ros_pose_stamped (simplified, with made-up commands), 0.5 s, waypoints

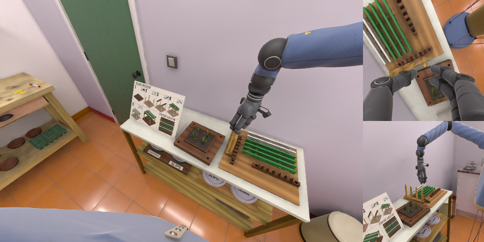R 672 -21 244, 0 0 -100, -85 53 0, 29, tips 0 -27 177, 15 25 178, -15 25 178. Base. Camera 129 33 746, 63 33 -70, 46 -89 0
pose: {position: {x: 0.6717, y: -0.0209, z: 0.2441}, orientation: {x: 0.484, y: -0.875, z: 0.000, w: 0.003}}
gripper: {position: 0.0294}
thumb: {thumb_x: 0.0000, thumb_y: -0.0268, thumb_z: 0.1767}
index: {index_x: 0.0152, index_y: 0.0251, index_z: 0.1777}
middle: {middle_x: -0.0152, middle_y: 0.0251, middle_z: 0.1777}
base: {forward: 0.0000, left: 0.0000, turn_left: 0.000}

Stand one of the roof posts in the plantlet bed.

pose: {position: {x: 0.6729, y: -0.0208, z: 0.1699}, orientation: {x: 0.484, y: -0.875, z: 0.000, w: 0.001}}
gripper: {position: 0.0299}
thumb: {thumb_x: 0.0000, thumb_y: -0.0271, thumb_z: 0.1768}
index: {index_x: 0.0152, index_y: 0.0255, index_z: 0.1778}
middle: {middle_x: -0.0152, middle_y: 0.0255, middle_z: 0.1778}
base: {forward: 0.0001, left: 0.0003, turn_left: 0.001}
